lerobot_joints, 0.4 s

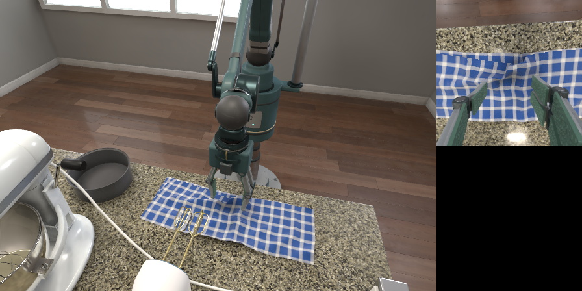R joints -2 35 124 0 90 6, 919 27 76, 0 0 -100, 8 100 0, 91. Torso joints 169. Camera 1460 120 723, -75 -18 -63, -24 97 0
{"j1.pos": -1.7, "j2.pos": 34.9, "j3.pos": 124.4, "j4.pos": 0.1, "j5.pos": 90.1, "j6.pos": 6.0, "grip.pos": 56, "t1.pos": 168.9}

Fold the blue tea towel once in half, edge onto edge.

{"j1.pos": 5.2, "j2.pos": 31.8, "j3.pos": 124.9, "j4.pos": 0.1, "j5.pos": 89.8, "j6.pos": 4.8, "grip.pos": 26, "t1.pos": 168.8}
